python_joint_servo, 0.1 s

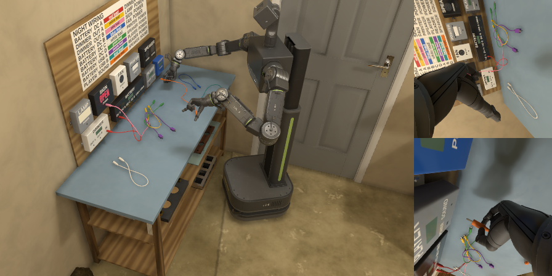R joints 31 54 -30 70 94 -56 123, 602 -380 850, 71 68 -18, -12 -13 -98, 0, tips 14 30 90, 16 47 91, 5 37 53, -9 36 47, -18 35 43. L joints 27 58 -27 134 29 -64 -23, 521 238 1011, 71 41 -57, -50 87 0, 61, tips 13 11 103, 13 -89 104, 5 -37 62, -9 -33 56, -18 -33 51. Torso joints 711. Base. Camera 739 1745 2120, -16 -75 -64, -98 18 3
right.servo_j([0.533, 0.945, -0.522, 1.215, 1.641, -0.981, 2.146])
right.gripper.move(0.000)
right.move_thumb(0.014, 0.030, 0.090)
right.move_index(0.016, 0.047, 0.091)
right.move_middle(0.005, 0.037, 0.053)
right.move_ring(-0.009, 0.036, 0.047)
right.move_little(-0.018, 0.035, 0.043)
left.servo_j([0.464, 1.013, -0.476, 2.335, 0.503, -1.109, -0.397])
left.gripper.move(0.061)
left.move_thumb(0.013, 0.011, 0.103)
left.move_index(0.013, -0.089, 0.104)
left.move_middle(0.005, -0.037, 0.062)
left.move_ring(-0.009, -0.033, 0.056)
left.move_little(-0.018, -0.033, 0.051)
torso.move(0.711)
base.move(0.000, 0.000, 0.000)

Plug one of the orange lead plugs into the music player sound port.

right.servo_j([0.564, 0.902, -0.521, 1.115, 1.643, -0.981, 2.113])
right.move_thumb(0.018, 0.051, 0.075)
right.move_index(0.021, 0.025, 0.073)
left.servo_j([0.464, 1.013, -0.476, 2.336, 0.503, -1.110, -0.397])
left.move_thumb(0.013, 0.010, 0.103)
left.move_middle(0.005, -0.036, 0.063)
